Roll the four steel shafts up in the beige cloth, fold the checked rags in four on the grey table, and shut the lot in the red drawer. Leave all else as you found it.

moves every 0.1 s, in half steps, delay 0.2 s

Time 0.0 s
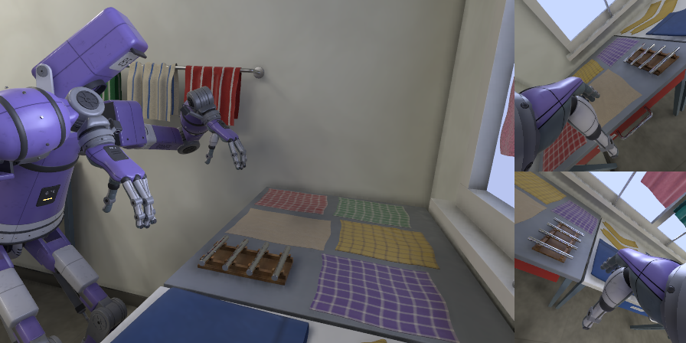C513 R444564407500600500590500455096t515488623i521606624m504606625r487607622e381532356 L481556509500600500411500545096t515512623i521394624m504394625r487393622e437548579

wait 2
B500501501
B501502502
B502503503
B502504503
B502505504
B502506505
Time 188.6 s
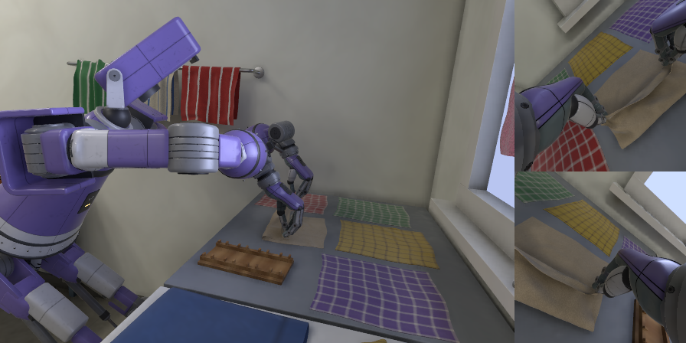C513 R531591465496600501596505472000t514547623i523549625m504549625r488547621e477529404 L541582514484598507410483540000t514458624i521450626m505453626r488453622e472557563

R496484499503500508500t501501499i498498499m500500499r500503500
R494484500503500508500t501500500i498499500
R496484501502500510500t501501499
R496486499502500510500
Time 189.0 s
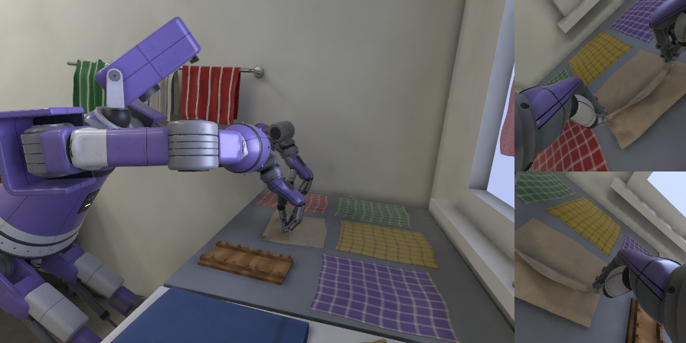C513 R530587465489599503596511473000t514544624i522551626m504550625r488549621e477528403 L541582514484598507410483540000t514458624i521450626m505453626r488453622e472557563

R496488499502500507500t501502499i500498499m500500501
R497492500501500504500m500500501
R499494501i500498499
R499498501501500501500t500503499m500500499
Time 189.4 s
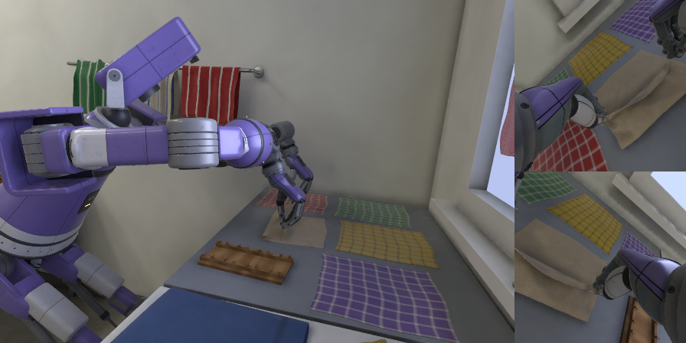C513 R529585465484599504595516473000t514543624i522552626m504550626r488550621e477527403 L541582514484598507410483540000t514458624i521450626m505453626r488453622e472557563

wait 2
Ri499497499m500499500
R500500500
R499500501
R493498504501500496500i500497499
R487498510503500491500
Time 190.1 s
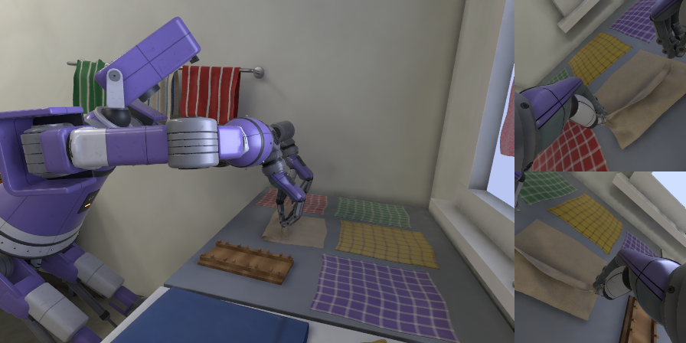C513 R529585465484599505595517473000t514543624i522552626m504550625r488550621e477527403 L541582514484598507410483540000t514458624i521450626m505453626r488453622e472557563

R482498513504500487500
R478498517505500483500
R473498522508502480500
R474500527510502479500
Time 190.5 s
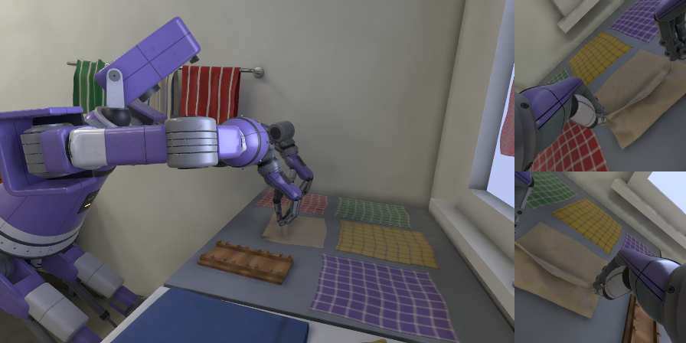C513 R527584468490599507596511473000t514543624i522552626m504550625r488550621e476526402 L541582514484598507410483540000t514458624i521450626m505453626r488453622e472557563

R478504529510500479500
R488508530510500481500
R495514531511500486500i500498500
R498516531511500488500
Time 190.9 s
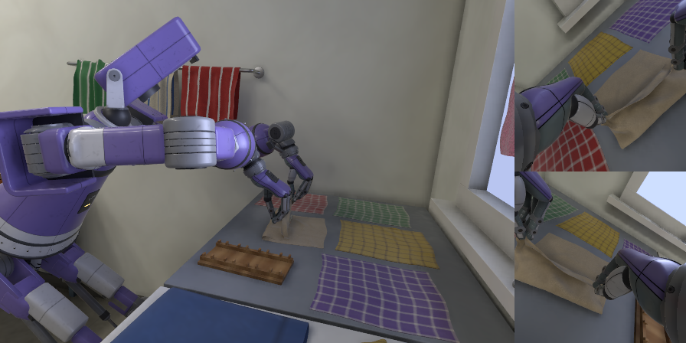C513 R523584473506599513596498473000t514543624i522552626m504550625r488550621e476527401 L541582514484598507410483540000t514458624i521450626m505453626r488453622e472557563

R500518525508500489500t500502499
R503520517506500491500i499498499
R504520510
R504516504
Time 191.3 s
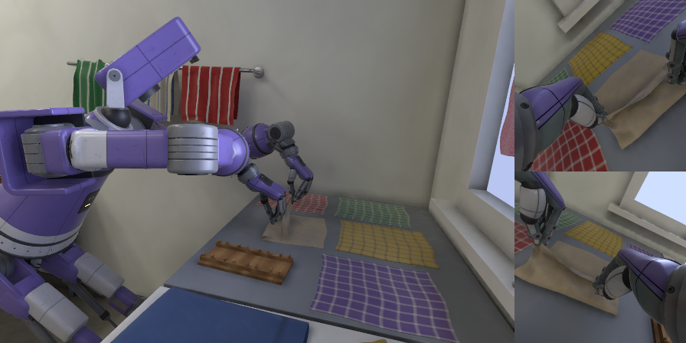C513 R523588479514597520596492472000t514543624i523552626m504550625r488550621e477531404 L541582514484598507410483540000t514458624i521450626m505453626r488453622e472557563

R503510500t500503499i500498499
R501504499
hold
hold
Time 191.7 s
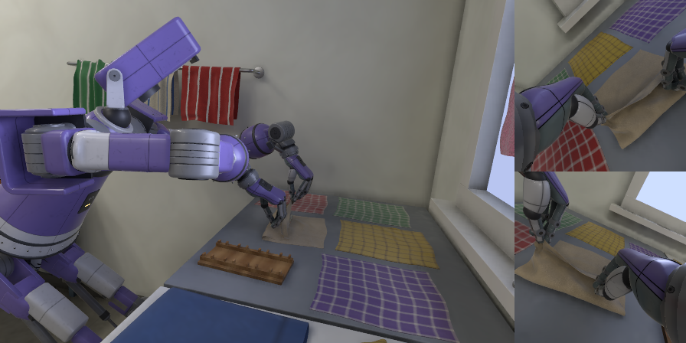C513 R523591480515597520596491472000t514543624i522552626m504550625r488550621e477532404 L541582514484598507410483540000t514458624i521450626m505453626r488453622e472557563

R503500500 L501502499
R504500499 L503502500
R508500497 L504504499501498504500
R513500496 L507506498
R517500497 L510508498503498506500
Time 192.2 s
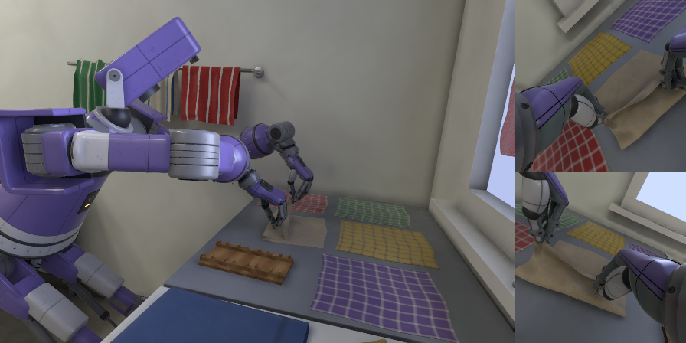C513 R524591480515597520596491472000t514543624i523552626m504550625r488550621e477532404 L542582514483598507410482540000t514458624i521450626m505453626r488453622e473557562

R518500495 L510510498503498506500
R518500495 L510510498503498506500
R520500494t502513495i498489496m501495498r500497500 L510510498503496506500
R520500494t503523490i497483493m501492496 L508510500503496506500i498519491
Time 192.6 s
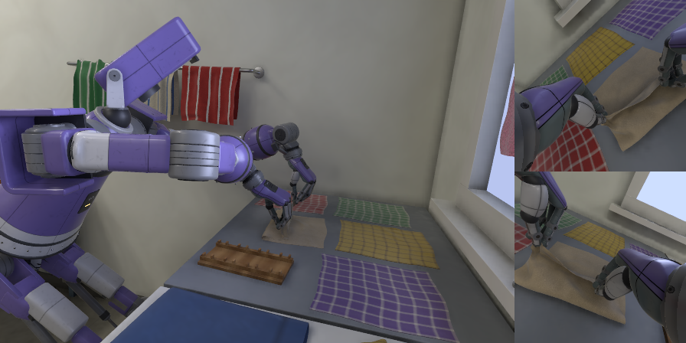C513 R528591479515597520596491472000t514543624i523552626m504550625r488550621e477533404 L544584513479597509410477538000t514458624i521450626m505453626r488453622e475557559

R517500494t504527487i497481492m501491496 L508512500503498506500
R518500493 L510514498503498506500
R517500494t505526488i499480491 L510514498502496507500
R520502494m501491495 L507516498502496507500
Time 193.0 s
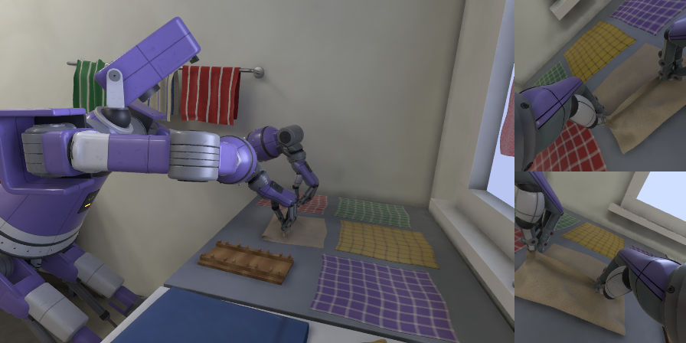C513 R532591478515597520596491472000t513546623i520550626m504549626r488547621e477533404 L545586513475596510411473536000t514458624i521450626m505453626r488453622e477557556

R518502493 L507514498503498506500
R517502494 L507514498503498506500
R514500494 L507512498503498506500
R510500498 L506510500
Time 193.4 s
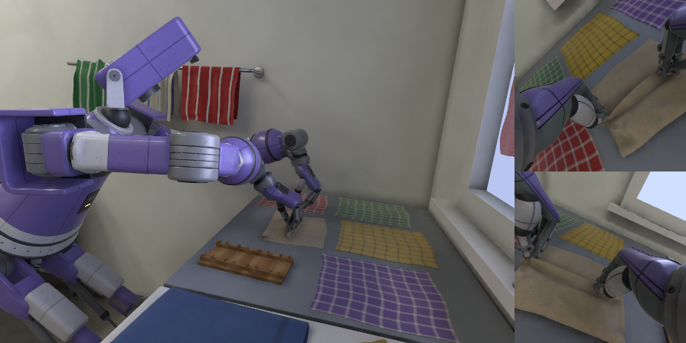C513 R535591476515597520596491472000t513547623i521550625m505550626r488547621e477533404 L547589513470595511411468534000t514458624i521449626m505453626r488453622e479557553

R507500498 L504506501501498501500
Rt501497501i500501500m499501500r500503500
Rt501496501
Rt501497500m499501500
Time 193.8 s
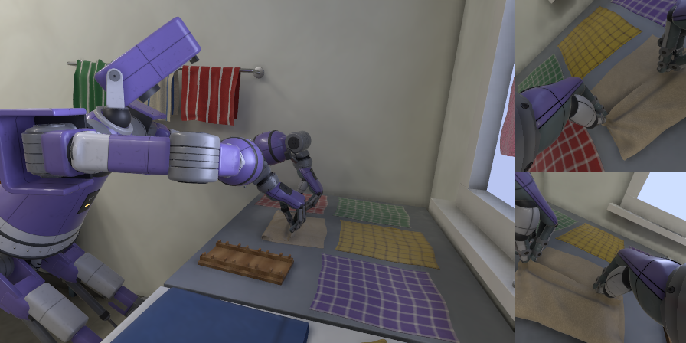C513 R537591476515597520596491472000t513546624i522551626m504550626r488548621e477534404 L548591513468594512412466532000t514458624i521449626m505453626r488453622e480557552

Rt500499499
Rt500501499
Rt501502499i500497499m500499499
Lt504473487i498518492m500508495
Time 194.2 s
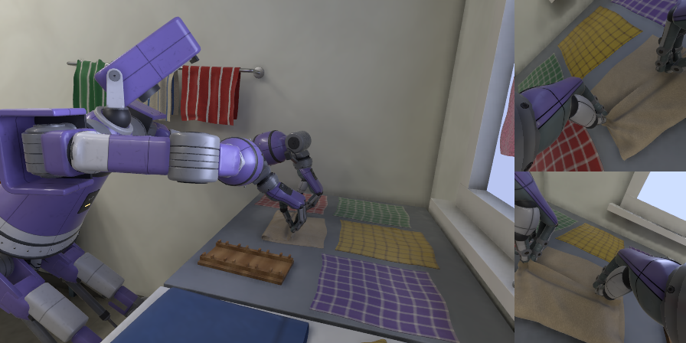C513 R537591476515597520596491472000t514544623i522552626m503551626r488550621e477534404 L548591513468594512412466532000t514458624i521449626m505453626r488453622e480557552

Rt501502499 L500498500499500499500t503483492i499510495m500500498r499495500
L501498499499500496500t502502499i500495499m499491500r500488500
L501498499498500493500t501513500i499487500m500486500r500484501
L500498500497500492500t501517501i499485501m500482501r501490500
L501496501496500493500t500514501i500488500m500488500r500492500
L501496501497500494500t500505501i500496500m500495500
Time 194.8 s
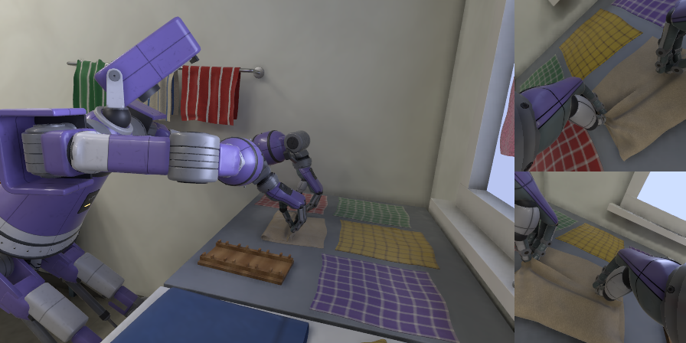C513 R537591476515597520596491472000t514544623i522551626m503550625r488550621e477534404 L548591513472595511410470533007t515464623i521441625m504442625r487440622e479558553

L501498499498500493500i500500499
L501498499498500493500t500499500
Ri500498500 Li500501500
hold
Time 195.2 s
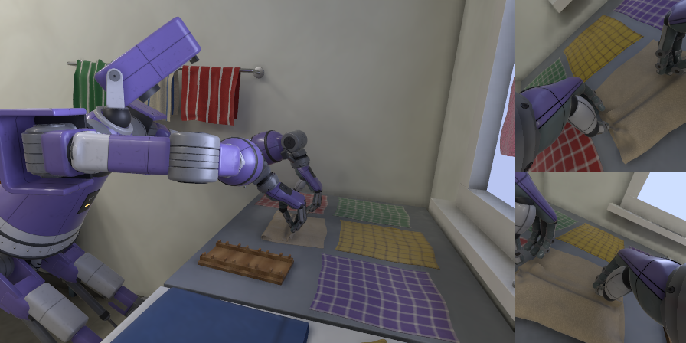C513 R537591476515597520596491472000t514544623i522551626m503550625r488550621e477534404 L548590513476597509409475533023t515472625i521434625m504434626r487434622e477558555

hold
R501498496t500501500r500501500 L500498500
R501494493499500501500t500495501i501505501m500505501r500507501 L500494500499500499500
R503486489497500503500t500484501i501514501m499513501r500513501 L500488497
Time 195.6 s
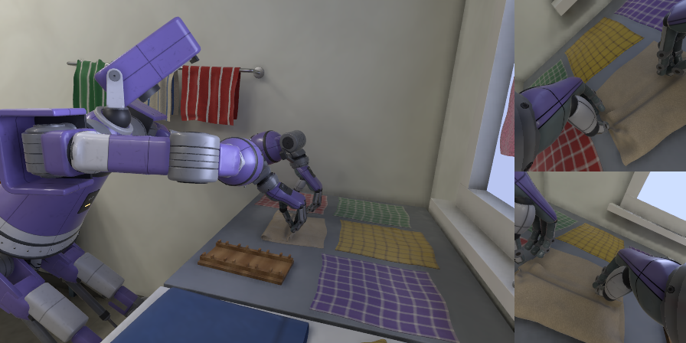C513 R537591476515597520596491472000t514544623i523551626m503550625r488550621e477534403 L548590513477597508409476533022t515472624i521435626m504434626r487434622e477558555

R503480486493500504500t500478501i501519501m500516501r500516501 L500484497500498497500
R505474477492500506500t500482500i500516500m501515500r500511499 L498480493500496497500
R504474473490500507500i498509499m501510499r500509499 L497478492497496497500
R502472466490498507500t501497500 L491480483497496497500
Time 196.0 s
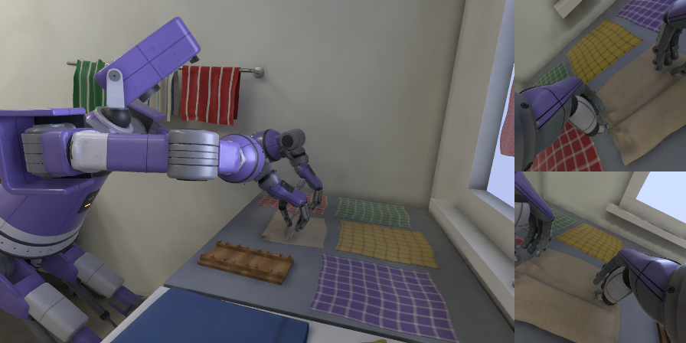C513 R537588473513598517596492472023t514527624i524566627m503564626r487565622e477531403 L548587512479597508408477533022t515472624i521435626m504434626r487434622e477558555

R501476462490496507500 L485484478496496499500
R498484459492494506500 L480492469494496500500
R495490459493492504500t501501500i499499499 L478496465494496503500
R492492459493492504500 L475500462494496503500
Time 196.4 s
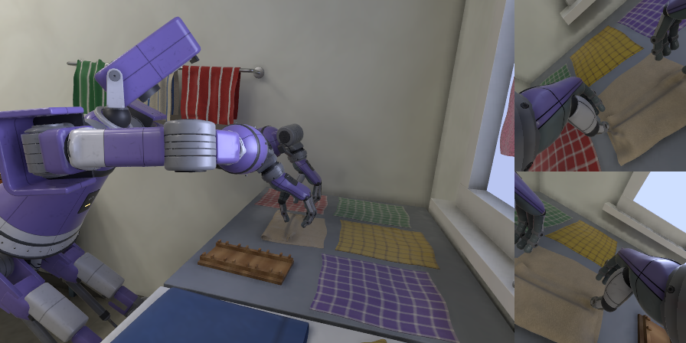C513 R538583466508599511597495475035t514521624i522572626m504572625r487571621e475527398 L546583508480598505407480530022t515472624i521435626m504434626r487434622e477558555

R495494459493492504500e487482471 L475500462496498501500
R494494461493492504500e487486471 L474500464494498500500
R494492461493490504500e485490469 L474500461493496502500e501504499
R494494461493492504500 L475502462493496504500
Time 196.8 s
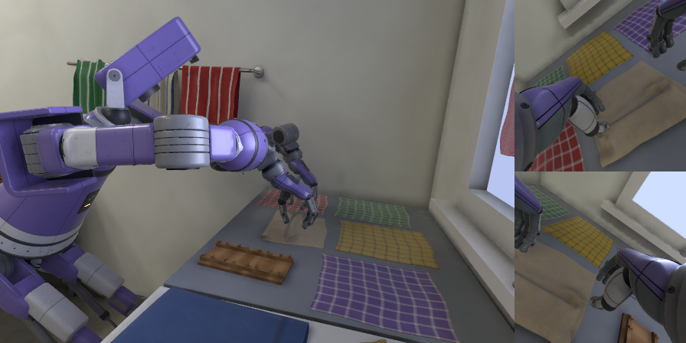C513 R536581457504600506598497481034t515522624i521571625m504572625r487571621e473524392 L541583501479598501406480529022t515472624i521435626m504434626r487434622e477560554

R495492462494492503500 L477498466494498503500
R494496466494492503500 L477500469496498501500
R495496473496494504500 L483500475496498501500
R497496480497496503500 L488500480
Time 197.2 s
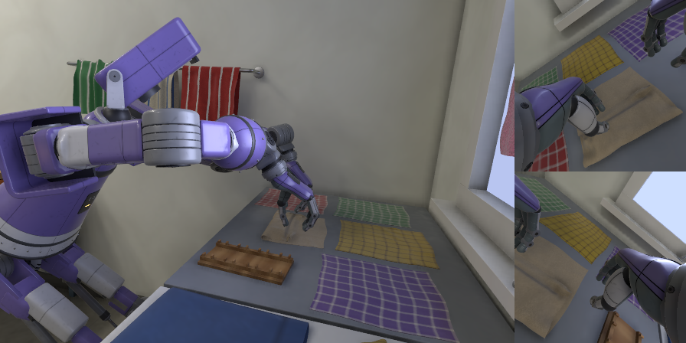C513 R535580449502600502599499487034t515522624i521571625m504572625r487571621e470523386 L536583493478597496406479528022t515472624i521435626m504434626r487434622e478561553

R500498489 L494500489
R500500494 L496500496
hold
L500500500
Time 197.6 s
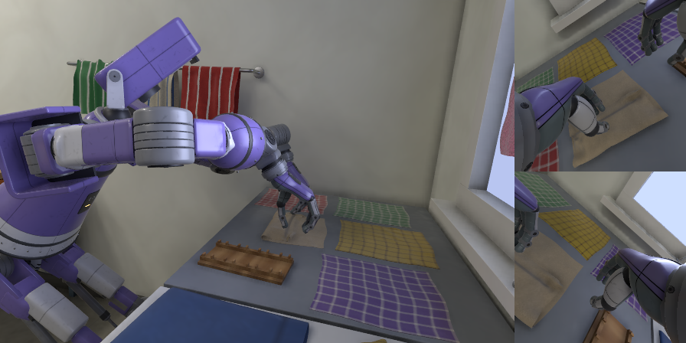C513 R534580446500600500599500489034t515522624i521571625m504572625r487571621e469523384 L534583490477597495406479527022t515472624i521435626m504434626r487434622e478561552

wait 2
L499502501
L496504501
L492506500
L489508500
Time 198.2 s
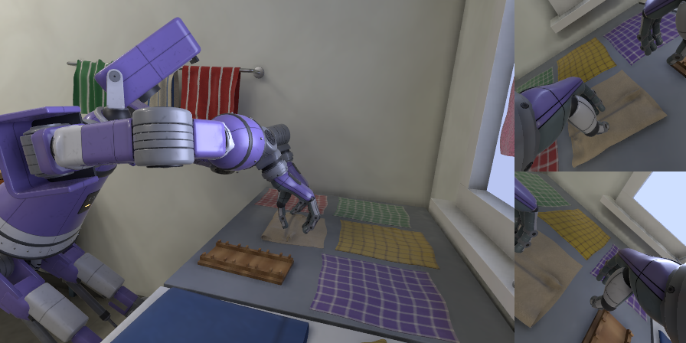C513 R534580445500600500599500489034t515522624i521571625m504572625r487571621e469523384 L533584490477597495406479528022t515472624i521435626m504434626r487434622e478562553

L486512503
L484514502
L484514502
L487514502
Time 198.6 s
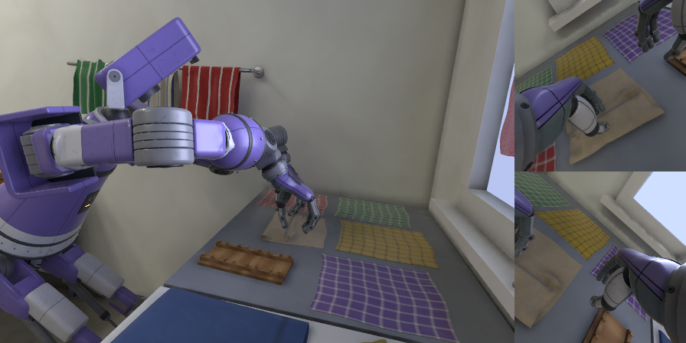C513 R534580445500600500599500489034t515522624i521571625m504572625r487571621e469523384 L531586490477597495406479527022t515472624i521435626m504434626r487434622e476563554

L492516500
L494514500
L497512500
L499512501
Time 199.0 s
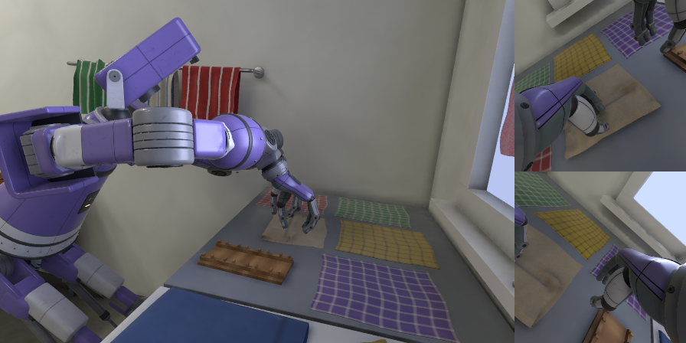C513 R534580445500600500599500489034t515522624i521571625m504572625r487571621e469523384 L529589490477597495406479527022t515472624i521435626m504434626r487434622e475565556

L500510500
L500508500
hold
L499504501
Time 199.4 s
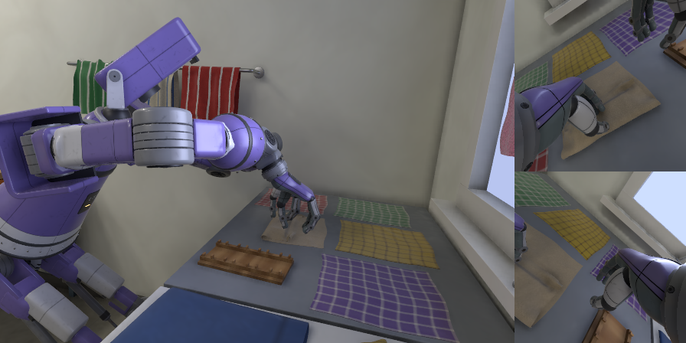C513 R534580445500600500599500489034t515522624i521571625m504572625r487571621e469523384 L528591490477597495406479527022t515472624i521435626m504434626r487434622e474566556

hold
hold
hold
hold
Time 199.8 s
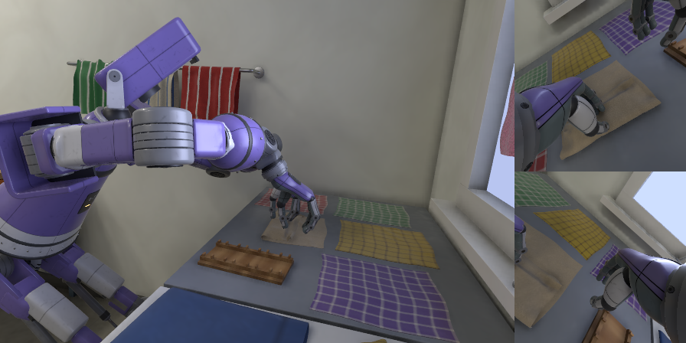C513 R534580445500600500599500489034t515522624i521571625m504572625r487571621e469523384 L528591490477597495406479527022t515472624i521435626m504435625r487434622e474566556

hold
hold
hold
L497500500
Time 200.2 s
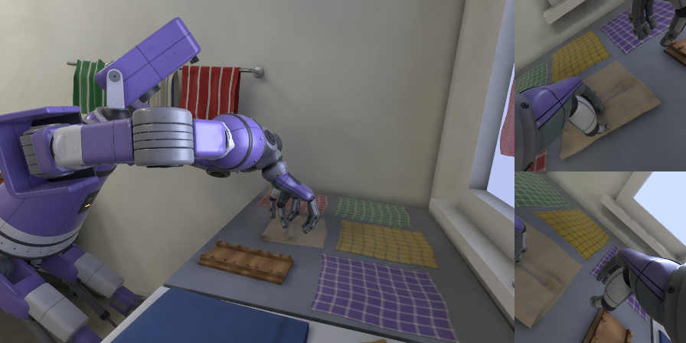C513 R534580445500600500599500489034t515522624i521571625m504572625r487571621e469523384 L528591490477597495406479527022t515472624i521435626m504435625r487434622e474566556

L494500500
L490500502
L486502503
L485502505
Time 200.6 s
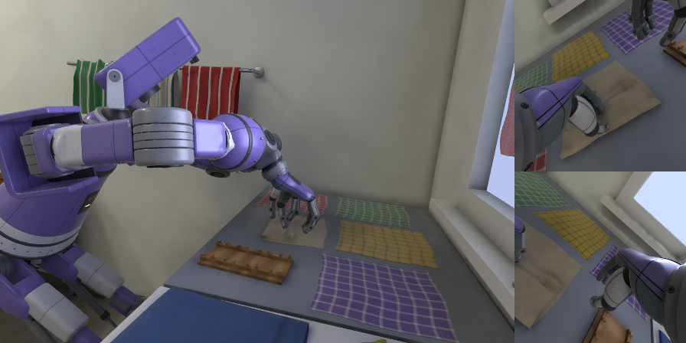C513 R534580445500600500599500489034t515522624i521571625m504572625r487571621e469523384 L528591490477597495406479527022t515472624i521435626m504434625r487434622e473566557

L485502505
L485502505
L483502506
L483500506
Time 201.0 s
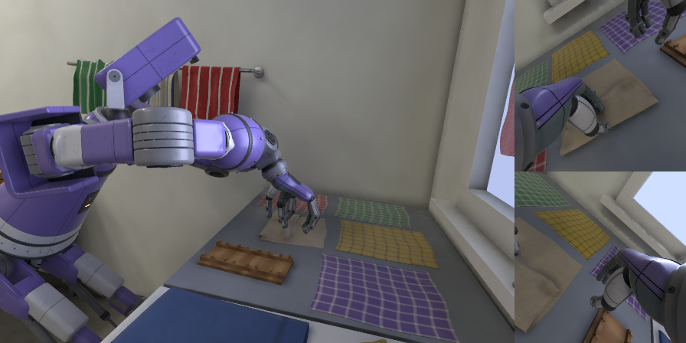C513 R534580445500600500599500489034t515522624i521571625m504572625r487571621e469523384 L524591491477597495406479527022t515472624i521435626m504435625r487434622e472566559

L485500505m500499500
L485502505
L485502505
L485502505m500498501
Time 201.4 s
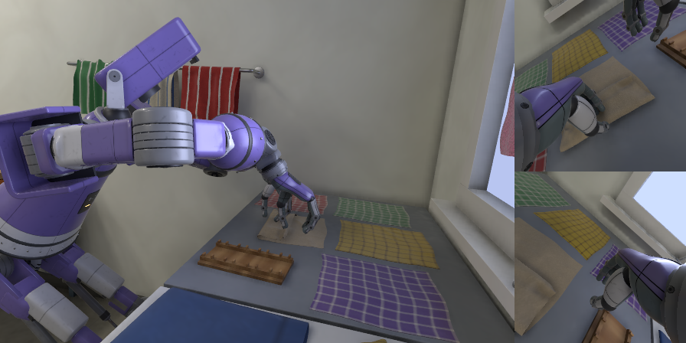C513 R534580445500600500599500489034t515522624i521571625m504572625r487571621e469523384 L521591492477597495406480527022t515472624i521435626m504435625r487434622e470566561

L485502505
L489502503
L493500502
L497500500
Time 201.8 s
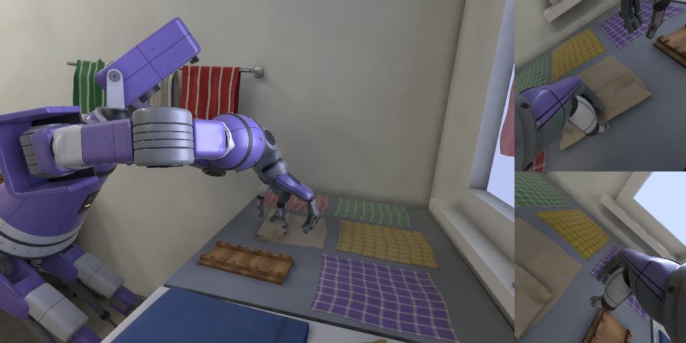C513 R534580445500600500599500489034t515522624i521571625m504572625r487571621e469523384 L518591493477597495406479527022t515472624i521435626m504435625r487434622e469567563

hold
hold
hold
R501500501t500502500m500499500 L501496501499500499500t500506500i500495500m500493501r500494500
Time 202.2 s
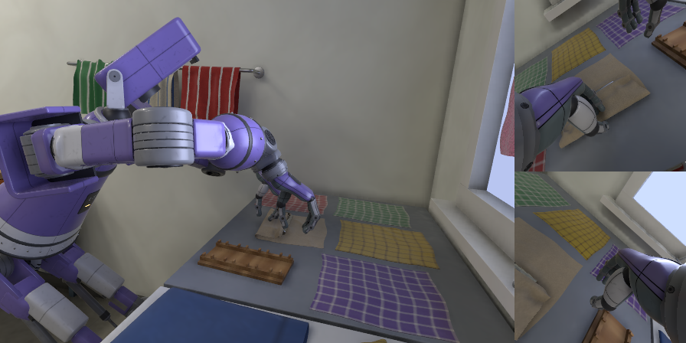C513 R534580445500600500599500489034t515522624i521571625m504572625r487571621e469523384 L517591493477597495406479527022t515472624i521435626m504434625r487434622e469567563

R506500506t500506499i500497499m500498499 L503490503m500491501
R512500511500502500500t500501500i501500500m500499500 L507480504501500496500m500494500
R517502517500504500500t500504500i500498500m500498500 L516472510501500493500i500498500m500500499
R519504518t500497501i500501501m500501501 L530474518501498490500
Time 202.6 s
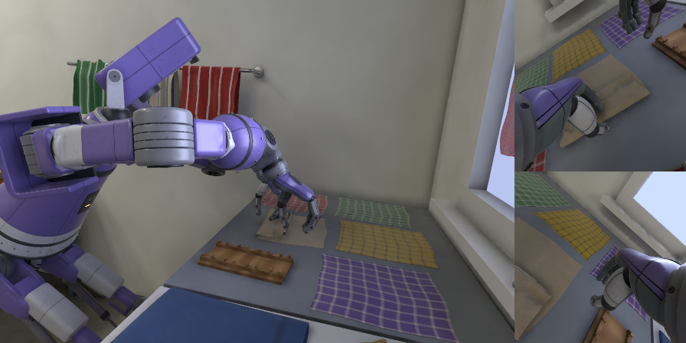C513 R535580446500600500599500489029t515525624i521569625m504570625r487571621e469523385 L518590494478597494406480528033t515477624i521430626m504427626r487429622e469566563

R519504518500504500500m500501500 L544482529503496491500
R520504519500504500500 L559488537504496490500m500501500
R523506522500504500500 L567492543503496489500
R524510524499504499500 L573494545504494487500e503486503
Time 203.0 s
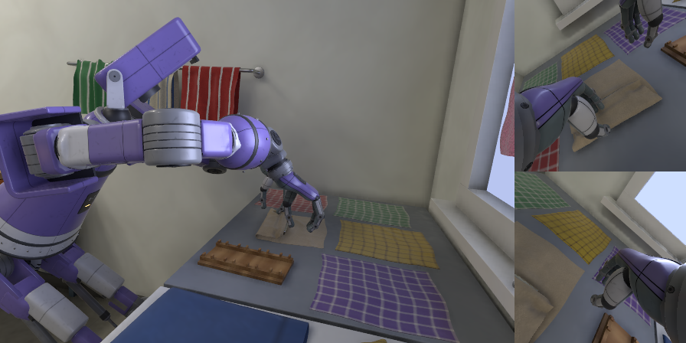C513 R539580450500600500599500486032t515524624i521570625m504571625r487571621e472524391 L525585498484599496404485526034t515477624i521429626m504429625r487428622e470563563

R524512526499506499500 L574496541504494487500e507486498
R526520531500506500500 L577506533504494487500
R527530535500506500500 L577520521503494489500
R526534536500506500500 L572526509503496491500
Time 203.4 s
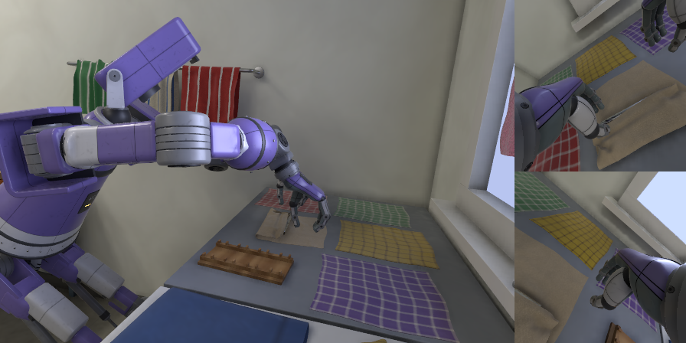C513 R544582455500600500598500483033t515523624i521570626m504571625r487571621e475526399 L540584507492600498403493522033t515478624i521429626m504429625r487428622e471561563

R523534534500506500500 L562528499503496491500
R519530527 L547526495
R513524521 L537522497503498494500
R509516514500502500500 L527516498
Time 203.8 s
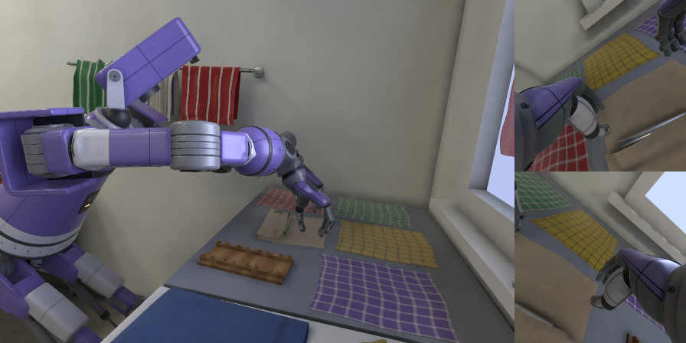C513 R549589462499600500598501479033t515523624i521570626m504571625r487571621e478530409 L555589508498600499402498519033t515478624i521429626m504429625r487428622e475563557

R506510508 L517510497
L507504498
R501502501
hold
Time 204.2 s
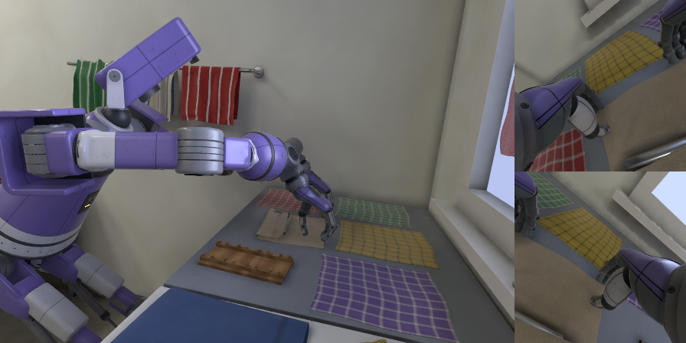C513 R551592464499600500597501478033t515523624i521570626m504571625r487571621e479532412 L559592508499600500402499518033t515478624i521429626m504429625r487428622e476563554

hold
R500502500 L500502500
R500504500 L501506499
R500510500 L503510500
R500512500 L503512500
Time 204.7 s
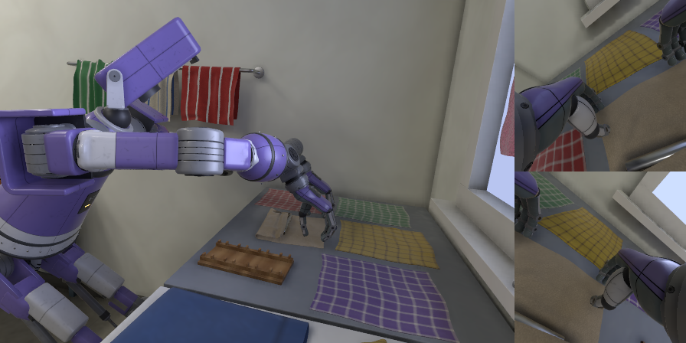C513 R551593464499600500598501478033t515523624i521570626m504571625r487571621e479532412 L560592508499600500402499518033t515478624i521429626m504429625r487428622e476563554

R500514500 L500514500
R500514500 L500516500
R500510500 L501512499
R500506500 L501506499
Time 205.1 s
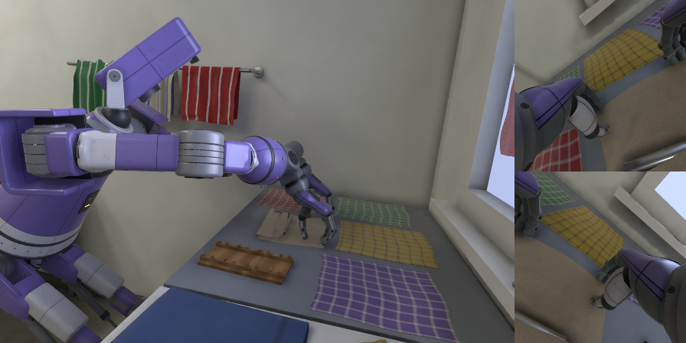C513 R551595464499600500598501478033t515523624i521570626m504571625r487571621e479534412 L560595508499600500402499518033t515478624i521429626m504429625r487428622e476565554

L500506500
Ri500501500
R500506500500500500500
hold
hold
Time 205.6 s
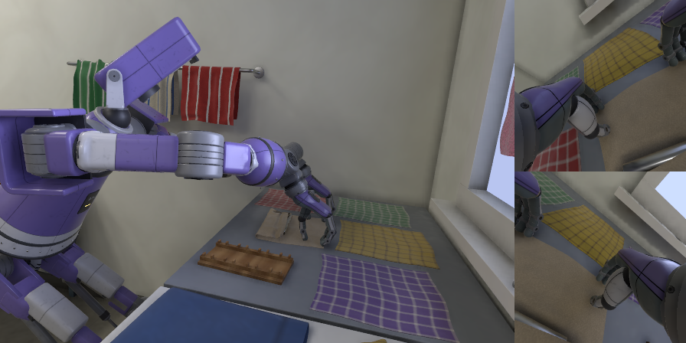C513 R551596464500600500597500478033t515523624i521570625m504571625r487571621e479534412 L560595508500600500402500518033t515478624i521430625m504429625r487428622e476565554

Rt500503500i500498500m500498500r500498500 Lt500498500i500502500m500502500r500504500
Rt500505500i500496500m500496500r500496500 Lt500495500i500505500m500505500r500506500
Ri500495500m500496500 Lr500506500
Rt500505500i500495500m500496500r500496500 Lt500496500i500505500m500505500r500506500
Rt500505500i500495500m500496500r500496500 Lt500496500i500505500m500505500r500506500
